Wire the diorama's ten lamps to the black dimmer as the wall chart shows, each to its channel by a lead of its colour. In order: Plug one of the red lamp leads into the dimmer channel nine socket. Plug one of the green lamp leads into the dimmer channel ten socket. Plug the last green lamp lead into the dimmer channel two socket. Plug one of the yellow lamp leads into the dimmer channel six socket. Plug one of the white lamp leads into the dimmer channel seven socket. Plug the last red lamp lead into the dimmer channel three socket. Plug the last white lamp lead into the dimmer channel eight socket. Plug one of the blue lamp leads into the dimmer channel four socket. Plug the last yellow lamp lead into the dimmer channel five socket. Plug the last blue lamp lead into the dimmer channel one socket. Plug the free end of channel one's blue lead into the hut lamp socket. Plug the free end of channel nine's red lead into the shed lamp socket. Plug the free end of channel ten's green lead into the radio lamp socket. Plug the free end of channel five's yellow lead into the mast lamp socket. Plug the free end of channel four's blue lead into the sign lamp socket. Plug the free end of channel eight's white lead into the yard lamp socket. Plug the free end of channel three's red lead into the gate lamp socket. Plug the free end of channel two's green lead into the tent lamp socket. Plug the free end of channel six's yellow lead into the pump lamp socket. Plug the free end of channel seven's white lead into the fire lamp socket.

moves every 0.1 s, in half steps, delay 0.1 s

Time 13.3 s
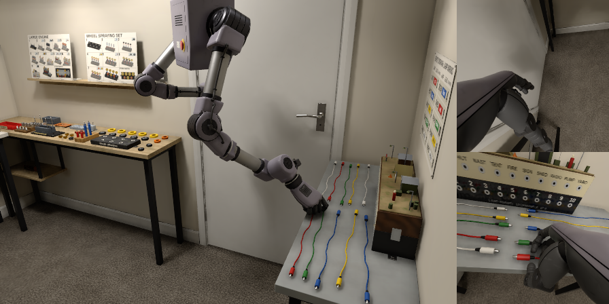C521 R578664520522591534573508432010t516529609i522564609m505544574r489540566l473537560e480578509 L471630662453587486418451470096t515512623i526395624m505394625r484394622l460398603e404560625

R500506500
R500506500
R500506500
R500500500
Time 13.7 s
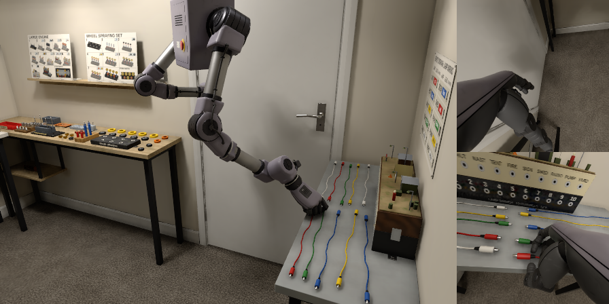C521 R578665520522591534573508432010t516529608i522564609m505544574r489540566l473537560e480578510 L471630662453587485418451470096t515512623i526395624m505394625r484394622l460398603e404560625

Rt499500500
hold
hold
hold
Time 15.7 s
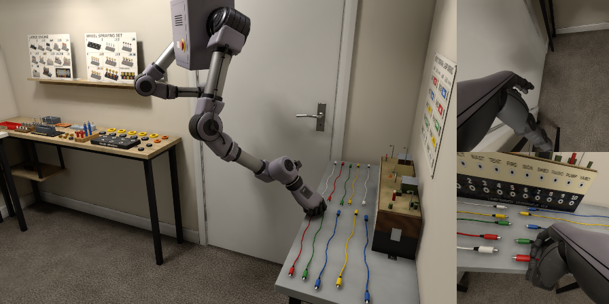C521 R578666520521591535573510432000t516537606i521552607m505544571r489540563l473537557e481578509 L471630662453587485418451470096t515512623i526395624m505394625r484394622l460398603e404560625

Rm500500497r500500497l500500498
Rm500500497r500500497l500500498
hold
Rm500500497r500501497l500501498
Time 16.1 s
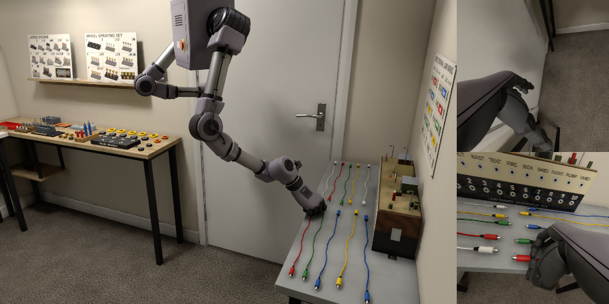C521 R578666520521591535573510432000t516537606i521552607m505544568r489540559l473538555e481578509 L471630662453587485418451470096t515512623i526395624m505394625r484394622l460398603e404560625

R496500499
R495478496m500500497l500501498
R497448491502506501500i500493497r500501499l500501498
R503424478501522503500t501504499i500495498m500501498
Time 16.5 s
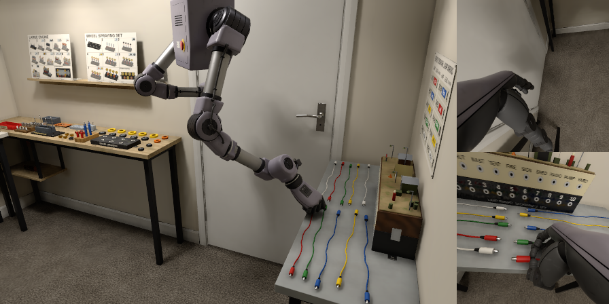C521 R577662519521591535572510432000t515537607i521552608m505544564r488541557l473539553e480577508 L471630662453587485418451470096t515512623i526395624m505394625r484394622l460398603e404560625

R509420471502538507500r500501499l500501499
R516438471505550512500t501506498i499495497r500501499l500501499
R519458473504560512500i499494497
R521472473504564512500t501508497i499493496
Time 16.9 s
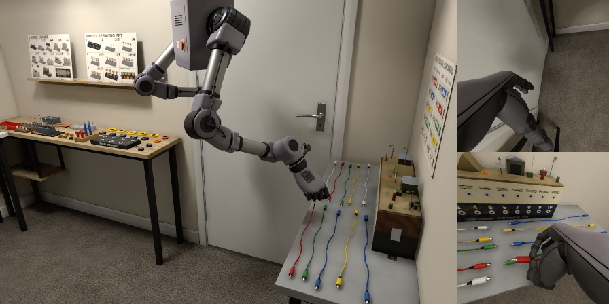C521 R580647513525592531548516414000t515537607i521552609m505545563r488543556l472540551e478574502 L470630662453587485418451470096t515512623i526395624m505394625r484394622l460398603e404560625

R521484473504562514500t502508497i499492496
R523494474504562514500
R524502472504564514500t502508496i499492495
R521510473504562514500t502509496
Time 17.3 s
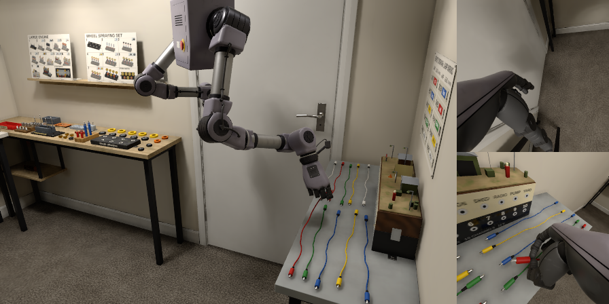C521 R585645506529594520496522403000t515538608i521551609m505545563r488543556l472540551e492579505 L471630662453587486418451470096t515512623i526395624m505394625r484394622l460398603e404560625

R524514472504564514500
R523516474504564514500
R524516470502564513500
R524520464503560511500
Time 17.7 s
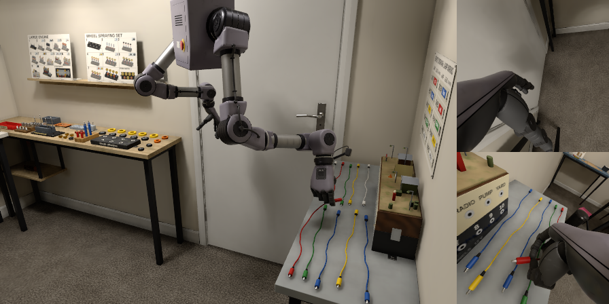C521 R589648501528595511456523413000t514538608i521551609m505545563r488543556l472540551e505581507 L471630662453587486418451470096t515512623i526395624m505394625r484394622l460398603e404560625

R526522460502552507500
R523524457501544504500
R518522464501530503500
R509512478500516500500
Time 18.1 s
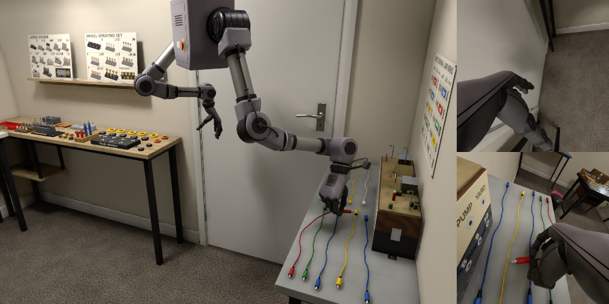C521 R594653491526597503426521437000t514538608i521551609m505545563r488543556l472540551e523579508 L471630662453587486418451470096t515512623i526395624m505394625r484394622l460398603e404560625

R502502494500504500500
Rt502507497i499493496
Rt502504499i500496498
Rt502503499r500500501
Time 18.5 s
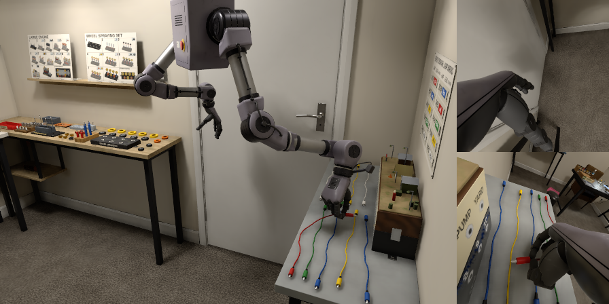C521 R595653490526597502424521438000t514538608i521551609m505545563r488543556l472540551e523579508 L471630662453587486418451470096t515512623i526395624m505394625r484394622l460398603e404560625

R500500500m500500501l500500501
Rt502504498
hold
hold
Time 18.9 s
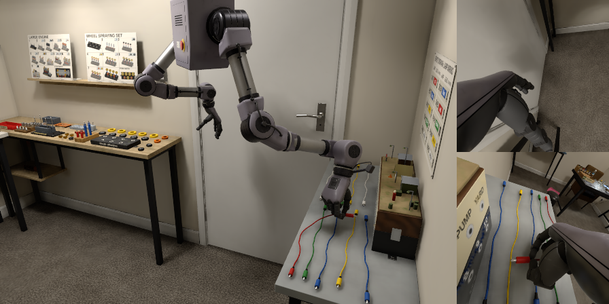C521 R595653490526597502424521438000t515538608i521551609m505545564r488543556l472540552e523579508 L471630662453587486418451470096t515512623i526395624m505394625r484394622l460398603e404560625

R513506485497512503500
R524512470496524507500
R535510463498518506500t501505498
R534510461499506502500m500500501r500499501
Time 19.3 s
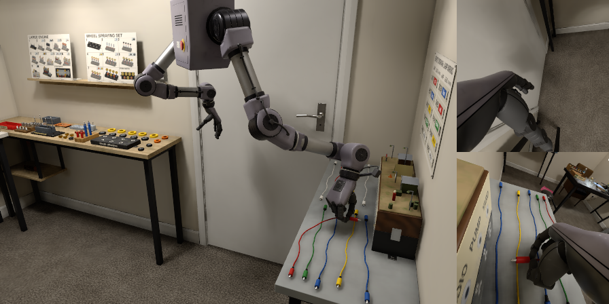C521 R599655485522597498417518446000t515538608i521551609m505545564r488543556l472540552e533577511 L471630662454587486418451470096t515512623i526395624m505394625r484394622l460398603e404560625

R526506471r500499502l500499501
R521500486m500499502l500499502
R515500492m500499502r500500502
R513500494t502504498r500500501
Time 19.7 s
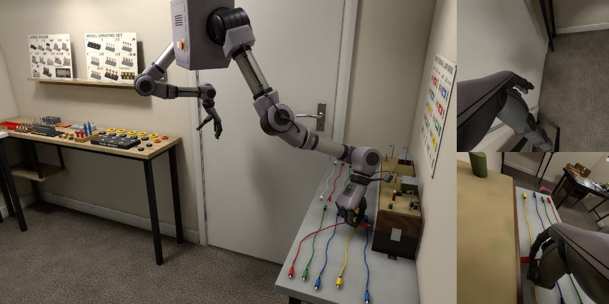C521 R604656481522597498417518447000t514538608i521551609m505544565r488542558l473539553e540574512 L471630662453587486418451470096t515512623i526395624m505394625r484394622l460398603e404560625

R512500496m500500499r500500499l500500499
R511500497
R511498497
R512496496t502505498i500495497
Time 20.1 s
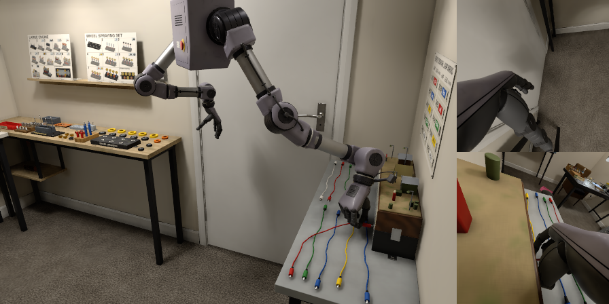C521 R606656480522598498417518447000t514538608i521552610m505544565r488542558l472539553e543573514 L470630662453587486418451470096t515512623i526395624m505394625r484394622l460398603e404560625

R510496495
R509496497t502506497i499493496m500501499
Rr500501499l500501499
Rt502507497i499492496
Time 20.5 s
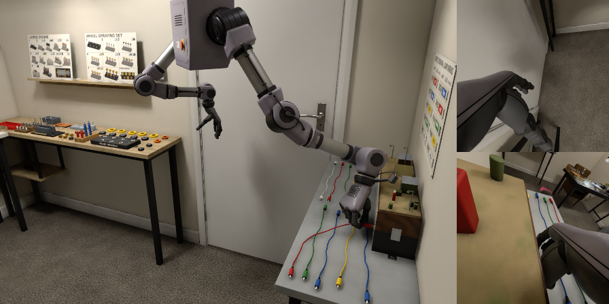C521 R606656480522598498417517447000t514538608i521552610m505545564r488542558l472539552e545573514 L470630662453587486418451470096t515512623i526395624m505394625r484394622l460398603e404560625

Rt503507496i500491495
R512496495t503508496
R516496495t503509496i499490494m500500499
R521496494
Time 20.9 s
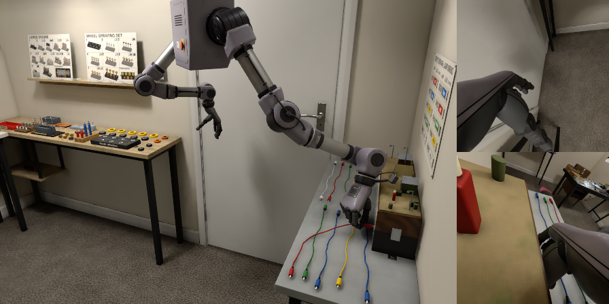C521 R606657480522598498417517447000t513539608i521552610m505545564r488543557l472540552e545572515 L470630662453587486418451470096t515512623i526395624m505394625r484394622l460398603e404560625

R521492494
R521490494
R523490493
R523490495
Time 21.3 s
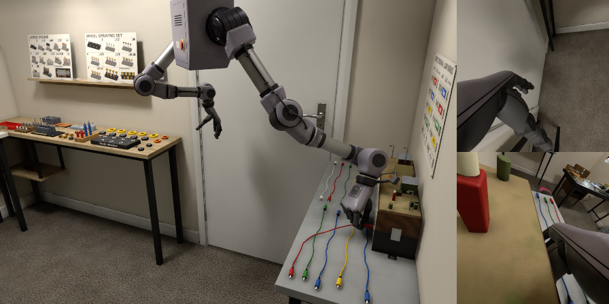C521 R607657479521598498417517447000t512541608i521553611m505545563r488543557l472540552e548571516 L470630662453587486418451470096t515512623i526395624m505394625r484394622l460398603e404560625

R523488495
R523486493
hold
R523486495t505507496i499488493r500500499l500500499
